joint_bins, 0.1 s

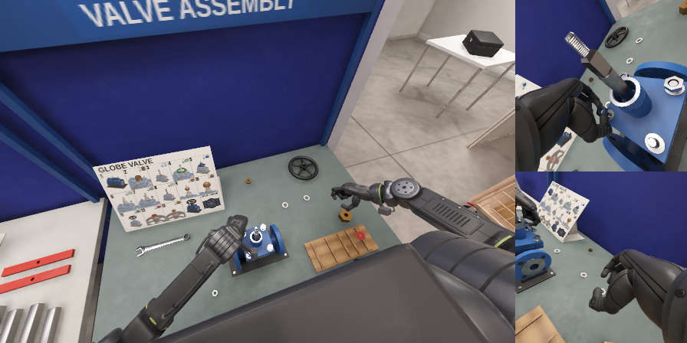R joints -45 59 18 101 114 -40 -48, 332 -390 202, -1 40 -92, 93 33 14, 12, tips 14 22 90, 14 57 92, 5 37 62, -8 34 56, -18 33 50. L joints 9 15 -58 107 -4 -67 33, 357 -47 143, 0 0 -100, -86 51 0, 6, tips 15 -26 90, 15 -51 91, 5 -38 54, -8 -35 48, -18 -35 44. Torso joints 941. Base. Head -18 53. Camera 122 -26 803, 57 -19 -80, -31 -95 0

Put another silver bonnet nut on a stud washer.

128 128 128 128 128 128 128 38 128 128 128 128 128 128 128 128 128 128 128 128 128 128 128 128 128 128 127 128 129 128 0 128 128 128 128 128 128 128 128 128 128 128 128 128 128 128 128 128 128 128 128 128
